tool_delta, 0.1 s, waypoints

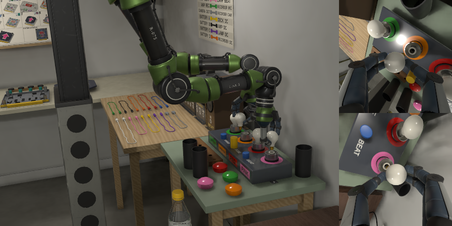R 337 565 1443, 28 88 37, 54 -47 70, 36, tips 0 -27 145, 12 27 146, -12 25 146. L 261 559 1664, -31 88 35, 57 47 -68, 35, tips 0 27 145, 12 -25 147, -12 -26 146. Base. Camera 713, -2 30 95, 100 6 0

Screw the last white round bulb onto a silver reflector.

R501500500500500500486t500509498i500492498m500495499 L513520494499481462486t500492498i500507498m500506498 B501500500
